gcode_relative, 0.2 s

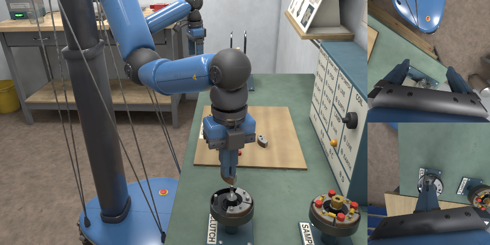R 426 -548 166, 0 1 -100, 93 36 0, 4. L 259 284 154, 0 0 -100, -44 90 0, 94. Base. Camera 438 -1113 593, -15 86 -48, 99 15 -5

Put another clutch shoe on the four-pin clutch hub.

T1 G91 G1 X-9.6 Y-27.7 Z-2.5 A0.2 B0.2 C-0.7 S0.0
